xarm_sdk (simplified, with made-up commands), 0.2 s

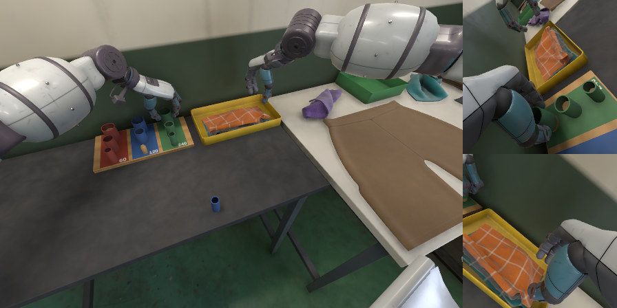R 718 -461 128, 0 0 -100, 100 0 0, 52, tips 21 22 153, 30 94 154, 6 94 154. L 857 -151 70, 22 -2 -98, 7 100 -1, 35, tips 22 -28 153, 30 -82 155, 5 -85 155. Head -32 49. Camera 219 -41 530, 56 -35 -75, -52 -85 0
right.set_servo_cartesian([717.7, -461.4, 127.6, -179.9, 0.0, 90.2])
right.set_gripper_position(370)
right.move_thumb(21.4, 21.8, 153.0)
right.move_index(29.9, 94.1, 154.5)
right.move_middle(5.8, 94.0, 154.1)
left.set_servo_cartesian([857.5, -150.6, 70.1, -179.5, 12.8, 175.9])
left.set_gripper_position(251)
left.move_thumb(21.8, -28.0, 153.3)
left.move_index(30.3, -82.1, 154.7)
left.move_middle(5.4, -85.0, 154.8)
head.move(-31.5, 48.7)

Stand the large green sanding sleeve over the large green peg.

right.set_servo_cartesian([717.6, -461.3, 127.7, -179.9, 0.0, 90.2])
right.set_gripper_position(373)
right.move_thumb(21.3, 22.1, 153.0)
right.move_index(29.9, 93.7, 154.4)
right.move_middle(5.9, 93.5, 154.1)
left.set_servo_cartesian([857.4, -150.6, 61.9, -179.5, 12.8, 175.9])
left.set_gripper_position(145)
left.move_thumb(21.8, -36.6, 152.0)
left.move_index(30.1, -77.5, 153.6)
left.move_middle(5.7, -80.3, 153.6)
